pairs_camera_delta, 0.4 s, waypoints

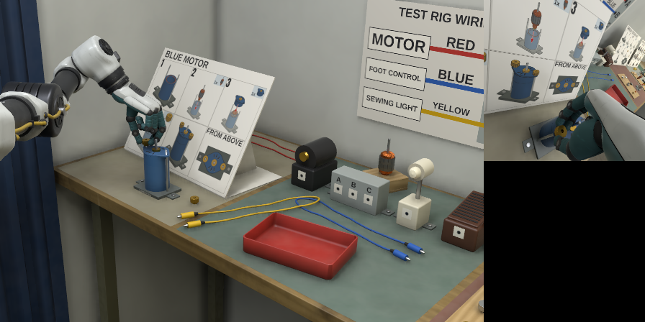R -224 -53 1442, -2 93 37, 100 3 -3, 13, tips 14 32 124, 24 59 125, 7 60 125, -10 40 64, -21 39 58. Base. Camera 1477, 2 -93 -38

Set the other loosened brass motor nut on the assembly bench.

position x=+1 y=+0 z=-1 rotation rx=+0.7 ry=-19.7 rz=-8.1 grip=-13 thumb thumb_x=+2 thumb_y=+14 thumb_z=-4 index index_x=-1 index_y=-6 index_z=-2 middle middle_x=-1 middle_y=-7 middle_z=-3 ring ring_x=+0 ring_y=+0 ring_z=-4 little little_x=+1 little_y=+0 little_z=-3 | base forward=+0 left=+0 turn_left=+0.0
